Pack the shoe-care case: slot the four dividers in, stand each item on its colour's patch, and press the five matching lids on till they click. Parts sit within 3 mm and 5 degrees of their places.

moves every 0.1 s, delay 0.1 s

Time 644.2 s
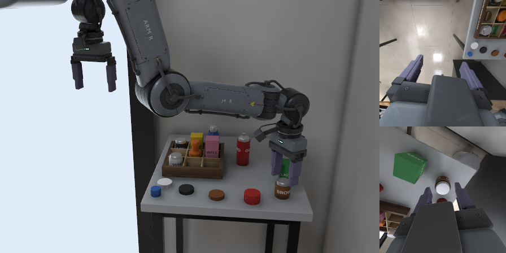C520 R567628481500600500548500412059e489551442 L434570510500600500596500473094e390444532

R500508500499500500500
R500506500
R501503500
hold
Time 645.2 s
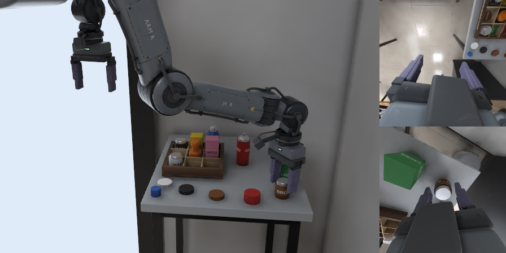C520 R568631481500600499548499413053e490551443 L434570510500600500596500473094e390444532

hold
hold
hold
R497492502500500500496
R492484506
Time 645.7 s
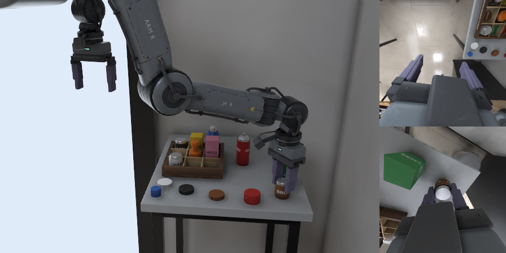C520 R567631481500600499548499412042e489551443 L434570510500600500596500473094e390444532

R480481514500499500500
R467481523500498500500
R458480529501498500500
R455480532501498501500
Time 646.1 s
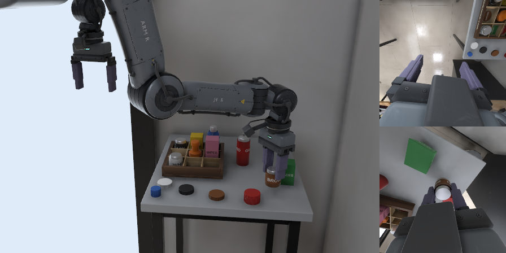C520 R556622488501600500550499413041e481553439 L434570510500600500596500473094e390444532

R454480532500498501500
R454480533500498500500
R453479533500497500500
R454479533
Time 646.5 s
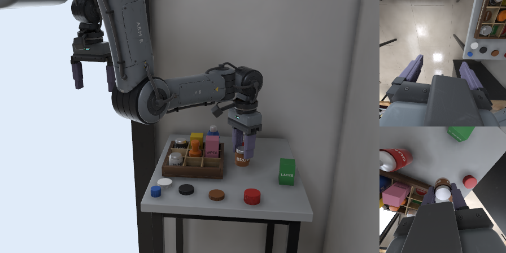C520 R536613503501600500553500415041e478554435 L434570510500600500596500473094e390444532

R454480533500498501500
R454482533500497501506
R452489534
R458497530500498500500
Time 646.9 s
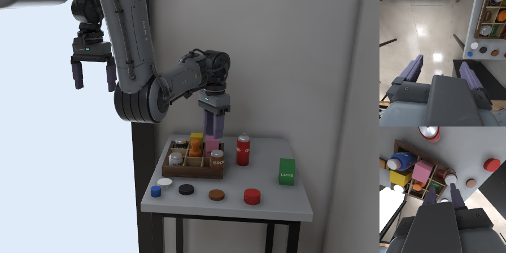C520 R515605517500600500556500417038e480554437 L434570510500600500596500473094e390444532

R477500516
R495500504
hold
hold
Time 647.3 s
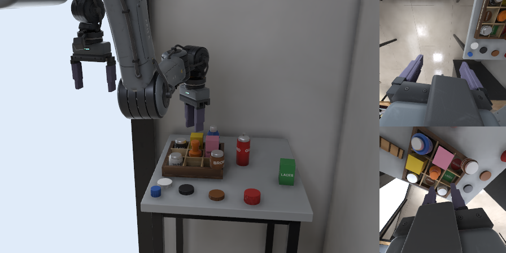C520 R506605523500600500557499418038e479554439 L434570510500600500596500473094e390444532

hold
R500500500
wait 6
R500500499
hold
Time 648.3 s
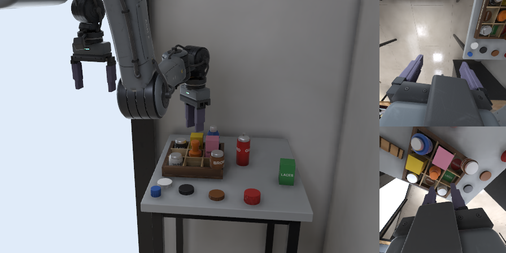C520 R506605523500600500557500418038e479554439 L434570510500600500596500473094e390444532

hold
hold
R505502495500500500520
R513505488
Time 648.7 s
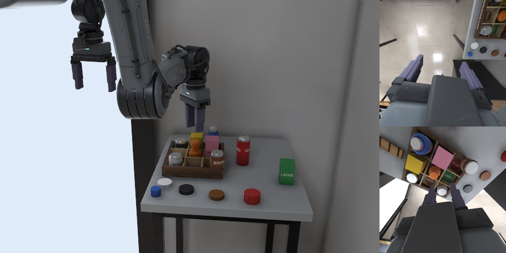C520 R507605522500600500557500418038e479554438 L434570510500600500596500473094e390444532

R522510479
R528512474500499500500
R528514474
R525513478
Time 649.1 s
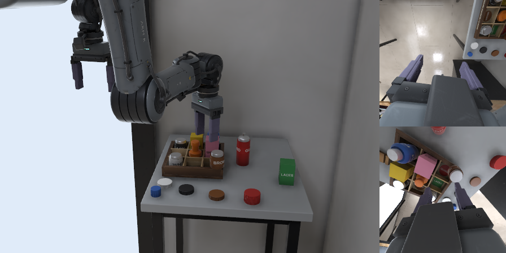C520 R519611511500600500558500419058e476554434 L434570510500600500596500473094e390444532

R517513485
R508512492
R503507497
R501502499500500500500
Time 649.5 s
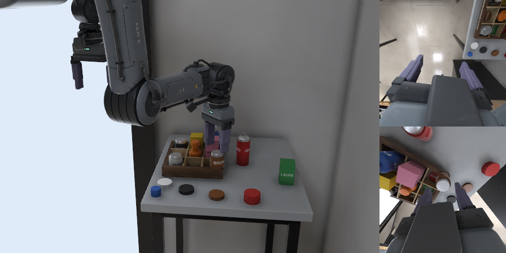C520 R523615507500600500558500419058e475555433 L434570510500600500596500473094e390444532

hold
hold
hold
R501507501
R502514501501499500500
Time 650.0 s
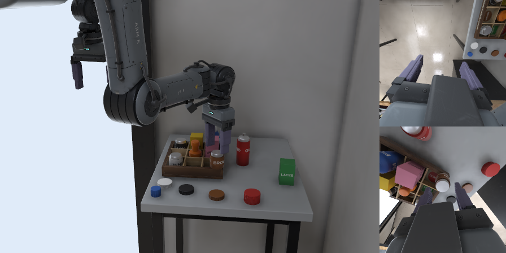C520 R523615508500600500558500419058e474555434 L434570510500600500596500473094e390444532

R501514501
R500512500
R500509500
R500506500
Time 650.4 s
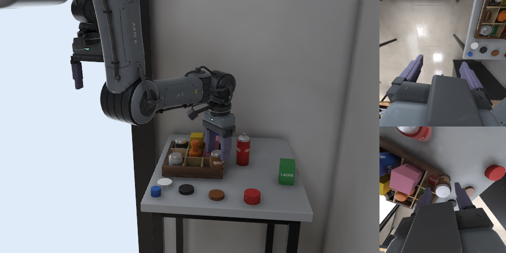C520 R523621508500600501559501419058e472554436 L434570510500600500596500473094e390444532

hold
hold
R500500500500500499478
hold
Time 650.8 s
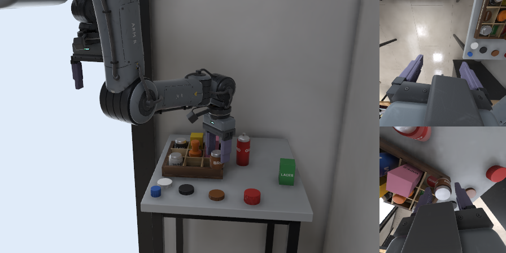C520 R523622508500600501559501419058e472554436 L434570510500600500596500473094e390444532

hold
hold
hold
hold
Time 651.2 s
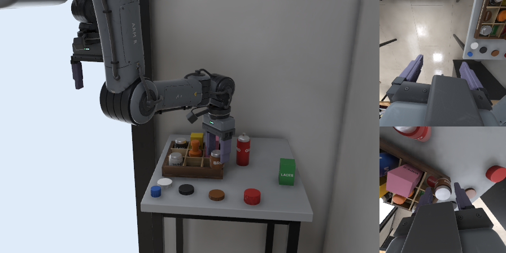C520 R523622508501600501559500419042e472554435 L434570510500600500596500473094e390444532

hold
hold
R500500500500500500493
R500500500500500500504
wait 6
R497492501
R492485502
R481483506
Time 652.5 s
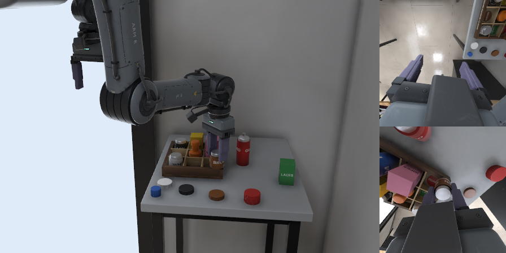C520 R522620508501600501559500419042e473555434 L434570510500600500596500473094e390444532

R470483510499500501500
R464484516
R465484520
R468485524
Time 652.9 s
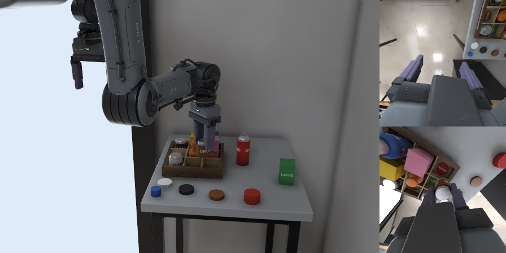C520 R509613513500600500559500419042e475555432 L434570510500600500596500473094e390444532

R470488527
R475496528
R480507527
R485518523
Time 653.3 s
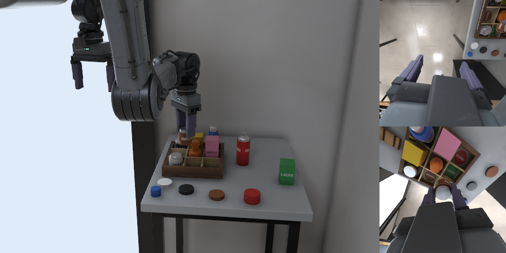C520 R497610525500600499559500419042e475554441 L434570510500600500596500473094e390444532

R490523518
R494521511
R497515506
R499507502
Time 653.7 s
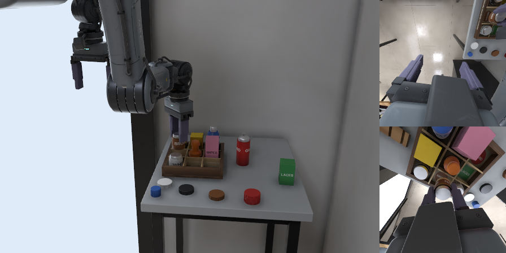C520 R493619532500600500559500419042e471552447 L434570510500600500596500473094e390444532

hold
R501500500
hold
hold
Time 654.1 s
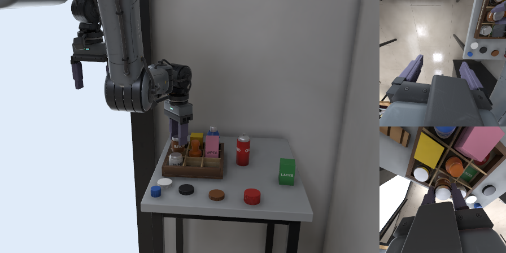C520 R492620532500600500559500419042e471552447 L434570510500600500596500473094e390444532

hold
R501509500501499499500
R501518500
R500519500500500499500
R500514501
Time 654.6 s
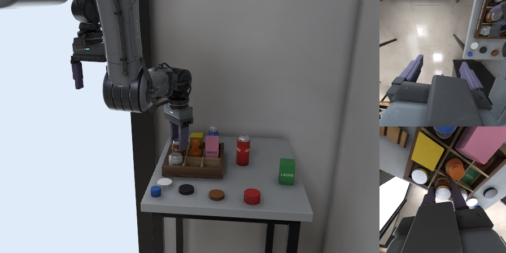C520 R493625532501600500559500420042e469552448 L434570510500600500596500473094e390444532

R500509500
R500505500
R500502500
hold
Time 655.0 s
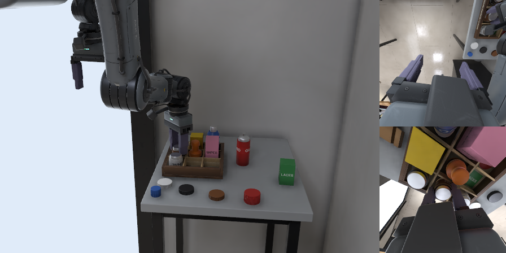C520 R493629532501600500559500419042e468552449 L434570510500600500596500473094e390444532

R500500500
hold
R500500500500500500510
R500500500500500500507
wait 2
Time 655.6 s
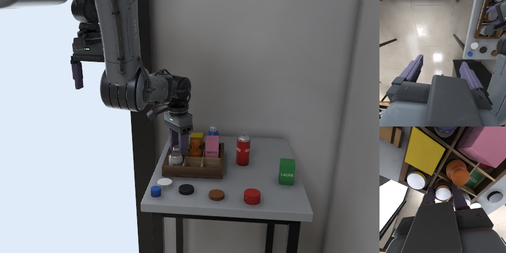C520 R493629532501600501559500419049e468552449 L434570510500600500596500473094e390444532

hold
hold
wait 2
R500492500
R502482499500499500509
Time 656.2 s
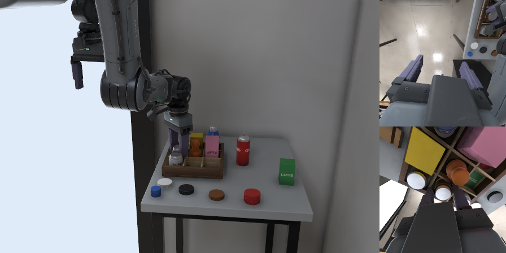C520 R493627532501600501559500419049e469552449 L434570510500600500596500473094e390444532

R508473496500498500500
R516467493500496501500
R529472489499492501500
R540481485499489501500
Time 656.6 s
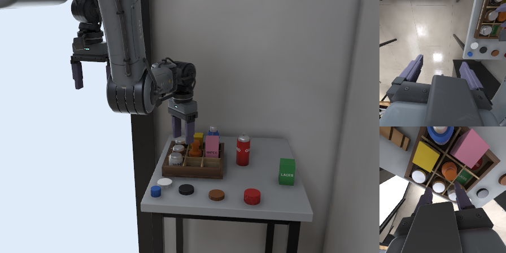C520 R500615529501600500565500424058e474553444 L434570510500600500596500473094e389444532

R548490481500487501500
R552497479500486500500
R554500479499486500500
R554500480500486500500
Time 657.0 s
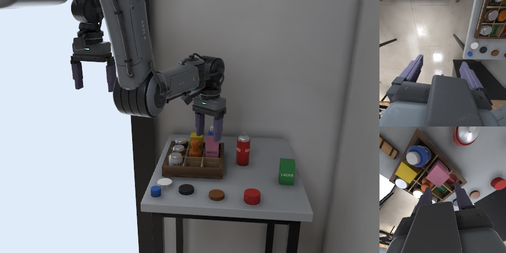C520 R523612521500600500579500439058e479553443 L434570510500600500596500473094e389444532

R554501479500486500500
R553503478500485499500
R554504479500485499500
R553505480500486500500
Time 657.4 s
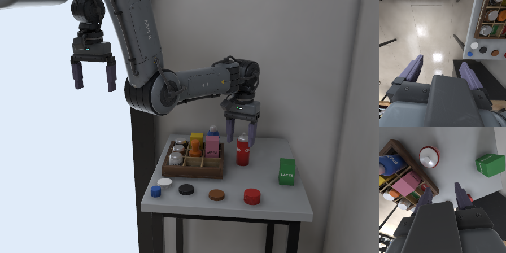C520 R547613512500600500591500459058e486552445 L434570510500600500596500473094e389444532

R552505480500486500500
R550504481500487499500
R543505483500489499500
R534506487500491499500
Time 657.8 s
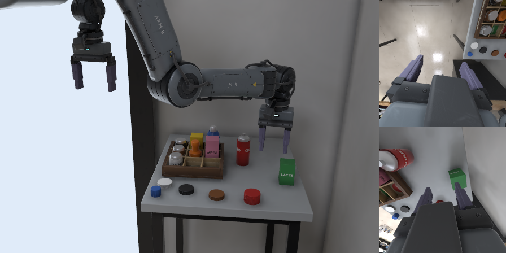C520 R570616503500600500598500479058e498547448 L434570510500600500596500473094e389444532

R522508491500494500500
R512509495500497500500
R504507498
hold
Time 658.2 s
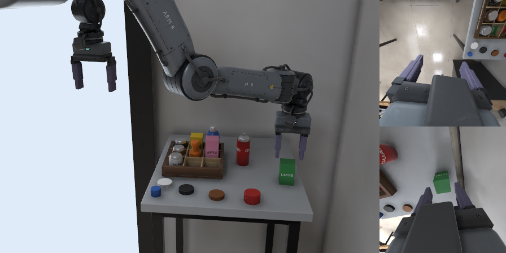C520 R575619501500600500599500484058e503545449 L434570510500600500596500473094e390444532

R500500500
hold
hold
R499506500
R498513501
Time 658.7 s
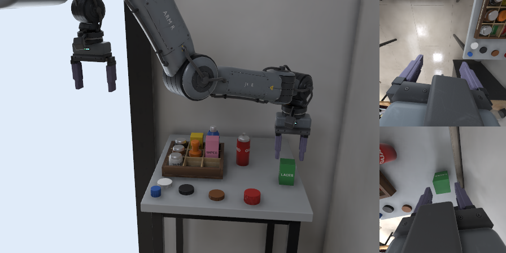C520 R575620501500600500599500483058e503545449 L434570510500600500596500473094e390444532

R499514501
R500511500500500499500
R500507500
R500505500
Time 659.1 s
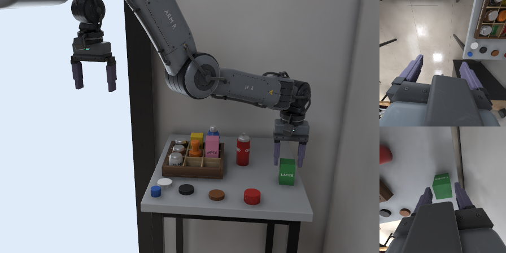C520 R574625501501600500599499484058e504545449 L434570510500600500596500473094e390444532

hold
R500501500
R500501500500500500482
hold
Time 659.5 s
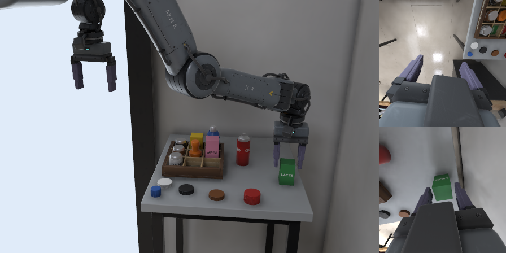C520 R575626501501600500599499483058e505544450 L434570510500600500596500473094e390444532

R500499500
hold
hold
hold
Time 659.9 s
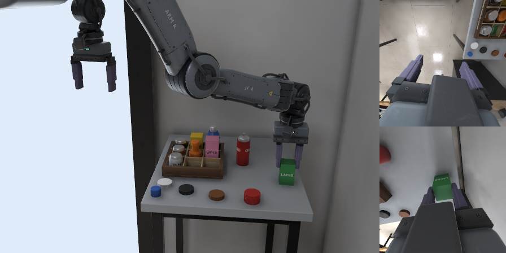C520 R575626501501600500599499483041e504544450 L434570510500600500596500473094e390444532

hold
hold
R497493501
R491486502500499500500
R478485504
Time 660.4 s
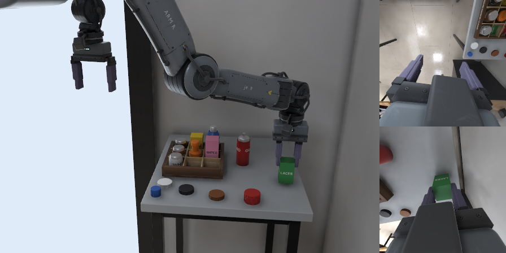C520 R573622502501600500599499484041e502546449 L434570510500600500596500473094e390444532

R464488507500499501500
R452489510500499501500
R447488512500498500500
R445488512500498500500
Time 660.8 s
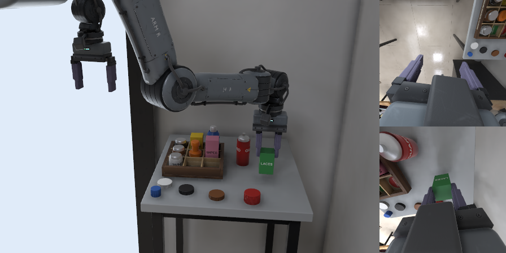C520 R553617505501600500599499486041e488551443 L434570510500600500596500473094e390444532

R445488512500498501500
R445490513
R444493513500498500500
R444496512
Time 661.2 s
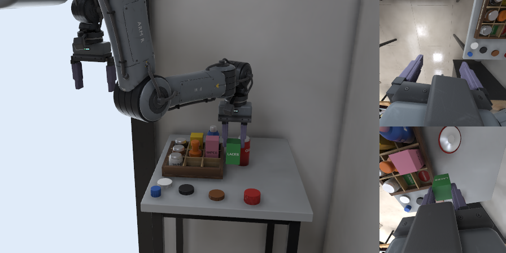C520 R529612511501600500599500489041e476554436 L434570510500600500596500473094e390444532

R447497511500499501500
R456499510500498501500
R464501509
R476505505
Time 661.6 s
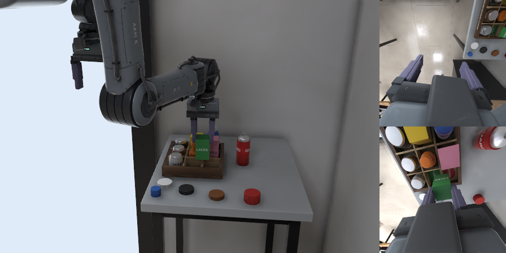C520 R507612515500600500600500491041e472555432 L434570510500600500596500473094e390444532

R487507503
R495505501
hold
R500501500
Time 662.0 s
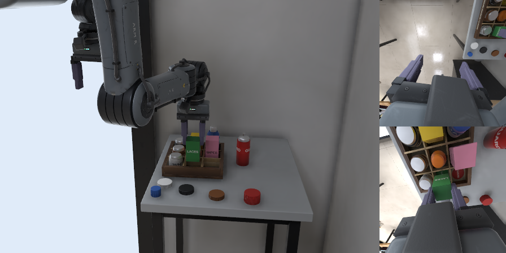C520 R505614515500600500600500491041e472555431 L434570510500600500596500473094e390444532

hold
hold
hold
R501509500500499500500
R501518500
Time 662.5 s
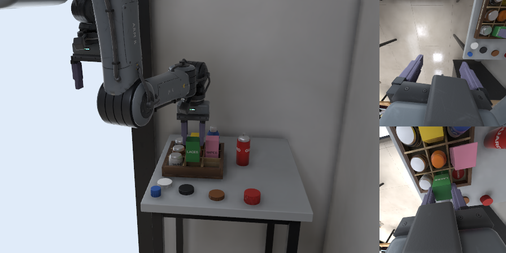C520 R505615516500600500600500491041e472555431 L434570510500600500596500473094e390444532

R500519500
R500515500
R500510500
R500506500
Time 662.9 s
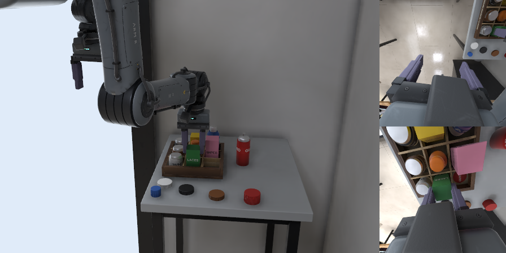C520 R505622516500600500600500492041e472555432 L434570510500600500596500473094e390444532

hold
hold
hold
R500500500500500500507
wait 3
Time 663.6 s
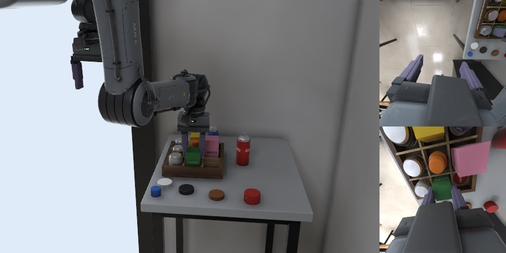C520 R505623516500600500600500492041e472555432 L434570510500600500596500473094e390444532

hold
hold
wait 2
R500492500
R501484500
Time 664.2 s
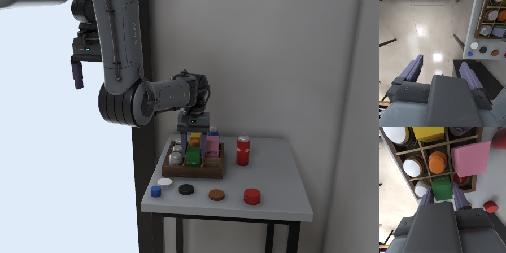C520 R505623516500600500600500492048e472555432 L434570510500600500596500473094e390444532

R503478501500501500500
R508476503500503500510
R521481508500508500500
R533488513499512500500
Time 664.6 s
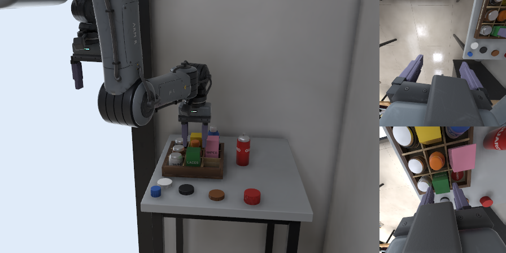C520 R508613517500600501599500488048e473555434 L434570510500600500596500473094e390444532

R543490517499516500500
R549490520500519500500
R550491520500519500500
R547491519500518499500
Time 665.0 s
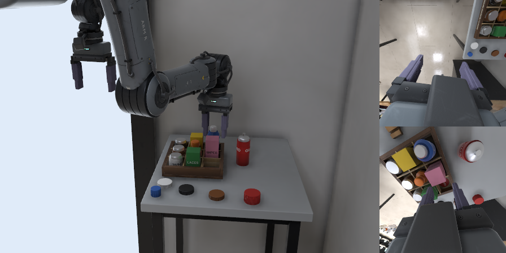C520 R527609525500600500593500463048e483551449 L434570510500600500596500473094e390444532

R541493515500516499500
R533497512500513500500
R521503508500508500500
R512506505500504499500
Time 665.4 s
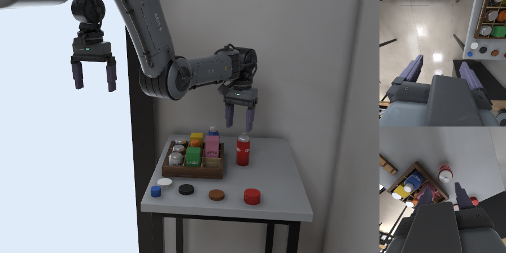C520 R544607531499600500583500444058e491546459 L434570510500600500596500473094e390444532

R504505501
hold
R500500500501500500500
hold
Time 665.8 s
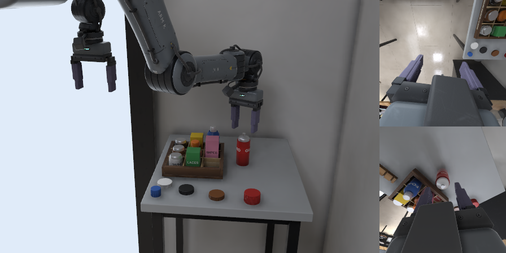C520 R546608532500600500581500442058e492546459 L434570510500600500596500473094e390444532

hold
R499512500
R499523501500501500500
R499525500
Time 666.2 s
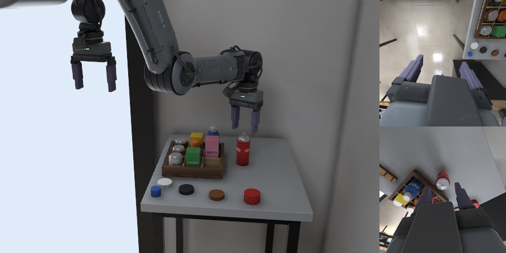C520 R545614532500600500581500441058e492545460 L434570510500600500596500473094e390444532

R501521500
R501519500
R500516500
R500511500
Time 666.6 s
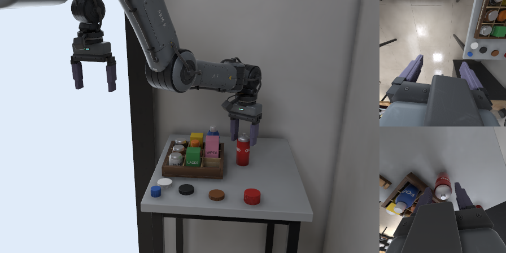C520 R546622532500600500581500441058e493544462 L434570510500600500596500473094e390444532

R500507500
R501504500
R500501500
hold
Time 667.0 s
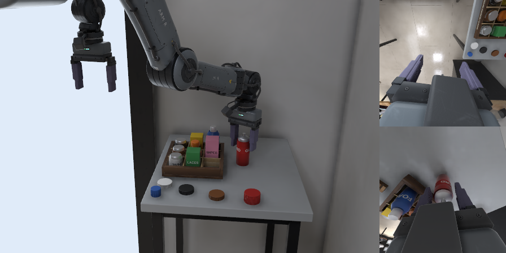C520 R546624532500600500581500441058e493544463 L434570510500600500596500473094e390444532

R499500500500500500479
hold
hold
hold
